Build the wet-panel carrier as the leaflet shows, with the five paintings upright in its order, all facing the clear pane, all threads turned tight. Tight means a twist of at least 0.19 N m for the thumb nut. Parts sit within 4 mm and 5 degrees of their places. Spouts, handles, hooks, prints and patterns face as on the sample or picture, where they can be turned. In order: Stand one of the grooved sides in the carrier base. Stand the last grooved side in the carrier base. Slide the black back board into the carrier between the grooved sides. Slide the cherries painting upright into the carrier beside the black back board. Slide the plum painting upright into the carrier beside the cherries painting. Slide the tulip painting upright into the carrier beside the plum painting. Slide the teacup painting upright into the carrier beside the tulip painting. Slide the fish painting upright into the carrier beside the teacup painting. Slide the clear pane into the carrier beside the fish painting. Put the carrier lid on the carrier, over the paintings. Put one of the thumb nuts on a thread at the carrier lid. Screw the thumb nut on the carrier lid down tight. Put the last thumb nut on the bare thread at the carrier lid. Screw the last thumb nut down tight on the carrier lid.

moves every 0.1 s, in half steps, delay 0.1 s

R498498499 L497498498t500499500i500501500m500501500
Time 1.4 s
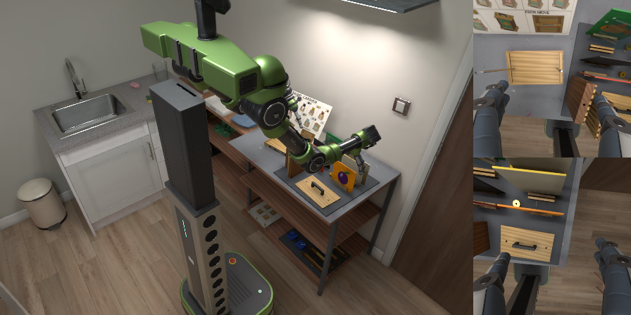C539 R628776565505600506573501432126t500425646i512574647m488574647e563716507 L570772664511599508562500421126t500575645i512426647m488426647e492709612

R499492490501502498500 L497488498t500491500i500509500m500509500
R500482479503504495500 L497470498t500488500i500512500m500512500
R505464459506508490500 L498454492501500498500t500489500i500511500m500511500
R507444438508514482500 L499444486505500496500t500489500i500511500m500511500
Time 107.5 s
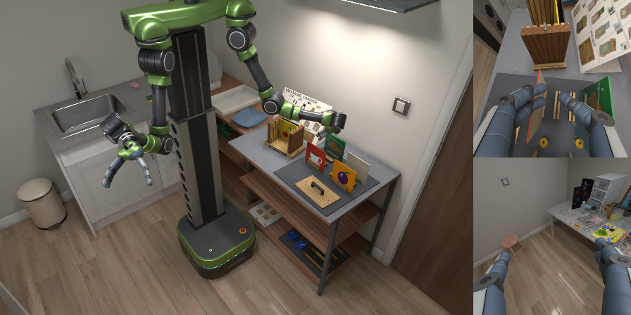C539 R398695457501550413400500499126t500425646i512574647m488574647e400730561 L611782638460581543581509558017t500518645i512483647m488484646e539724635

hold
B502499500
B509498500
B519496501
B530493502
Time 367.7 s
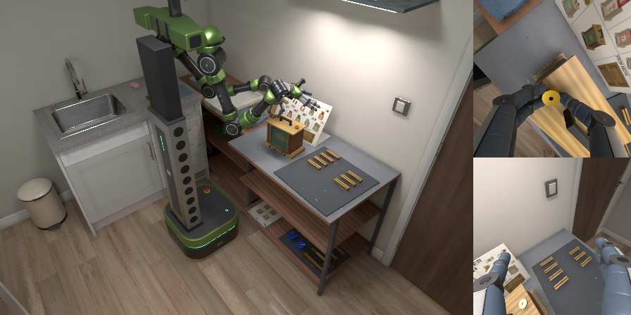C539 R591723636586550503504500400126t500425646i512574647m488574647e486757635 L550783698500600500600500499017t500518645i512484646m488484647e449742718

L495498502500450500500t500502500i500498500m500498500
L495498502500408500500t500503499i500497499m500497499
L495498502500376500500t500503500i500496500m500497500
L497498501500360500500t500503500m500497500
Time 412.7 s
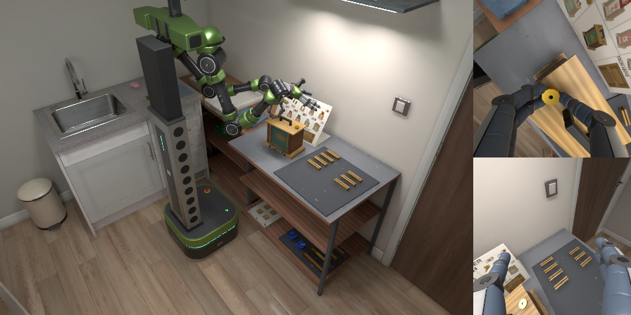C539 R591723636586550503504500400126t500425646i512574647m488574647e486757635 L550783698499600499600501507019t500518645i512483646m488483647e450741718

L496498503502376501500t500503500i500496500m500497500
L497498501501360498500t500503500i500496500m500497500
L497498501503356499500i500497500
L498498499504354497500
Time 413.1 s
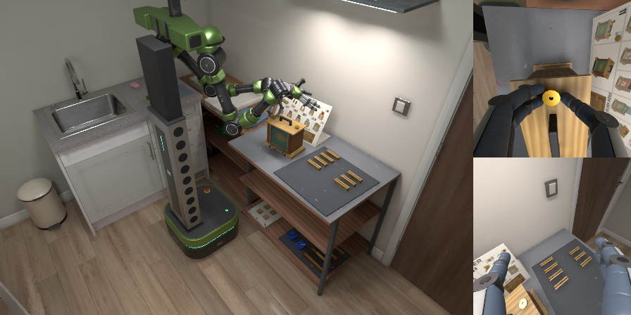C539 R591723636586550503504500400126t500425646i512574647m488574647e486757635 L550783698498600499571502571025t500522645i512479646m488480647e456735712

L497496501503354499500t500501500m500498500
L497496501503360499500t500501500i500499500
L496494503503398499500t500502500i500499500
L495494504
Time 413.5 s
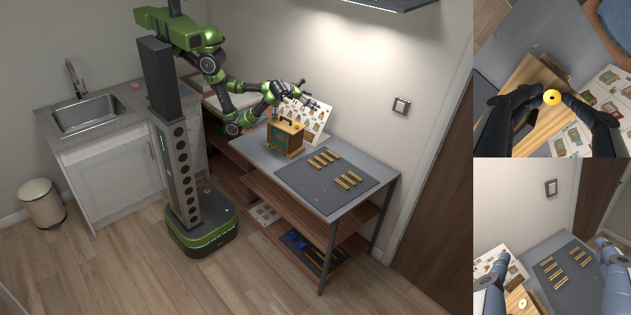C539 R591723636586550503504500400126t500425646i512574647m488574647e486757635 L550783698500600499503501600028t500523645i512478646m488478647e467722708

L495496504503478499500i500499500m500499499
hold
hold
hold
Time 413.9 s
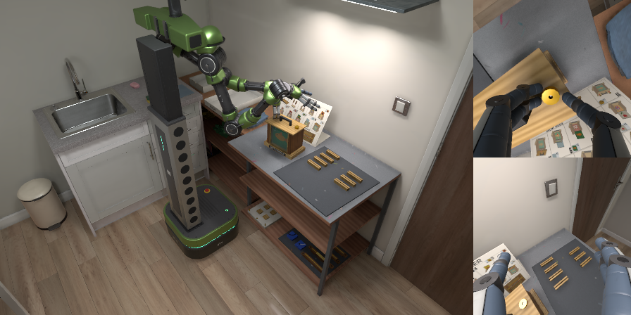C539 R591723636586550503504500400126t500425646i512574647m488574647e486757635 L550783699500600500493500600030t500524645i512477646m488477646e469720708

Lt500496500i500504500m500504500
L498498499500502500500
L496498500500504500500i500504500
L496498500500508500500t500496500i500504500m500504500
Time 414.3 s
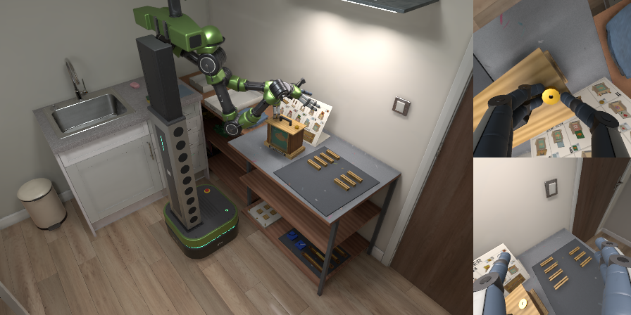C539 R591723636586550503504500400126t500425646i512574647m488574647e486757635 L550783698500600500494500600024t500521645i512480646m488479646e469719708

L497498501500512500500i500504500m500504500
L497498501500518500500t500496500i500504500m500504500
L497498501500532500500t500502500i500499500m500504500
L497498501498546499500t500499500i500501500m500501500
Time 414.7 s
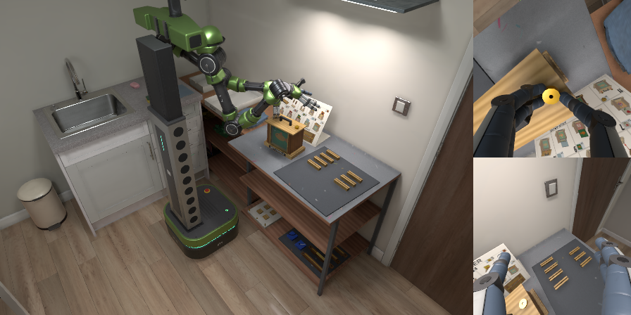C539 R591723636586550503504500400126t500425646i512574647m488574647e486757635 L550783698500600500504500600020t500519645i512482647m488482647e467722708

L497498501498564499500t500487495i500511496m500509497
L497498501500574500500t500477490i500519493m500515494
L495498502501560498500t500477489i500519492m500516493
Lt500477489i500520492m500517493
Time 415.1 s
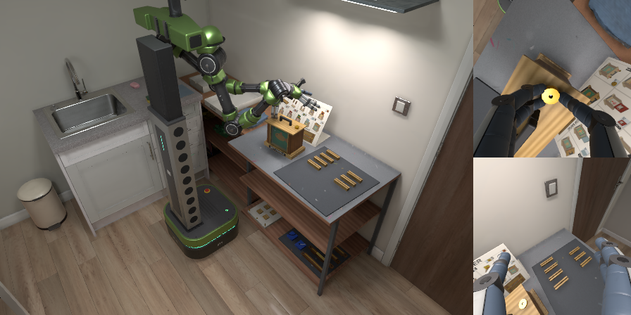C539 R591723636586550503504500400126t500425646i512574647m488574647e486757635 L550783698499600500538501592016t500517644i512483646m488484646e461729710

Lt500475487i500523490m500519491
L496496500500504500500t500472485i500525489m500522490
Lt500471484i500525488
Lm500522490
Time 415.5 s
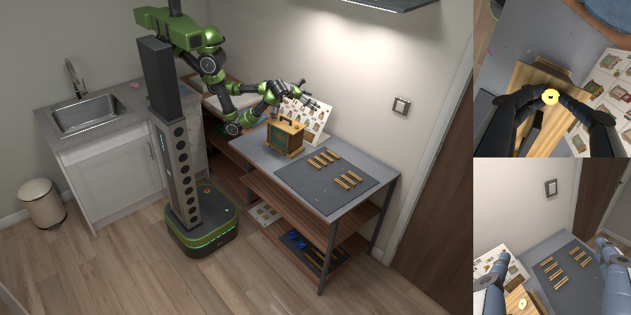C539 R591723636586550503504500400126t500425646i512574647m488574647e486757635 L550783698500600500544500590015t500517644i512484646m488485646e460731710

Li500525488
L496496500500516500500
L496496500500544500500
L496496500500570500500
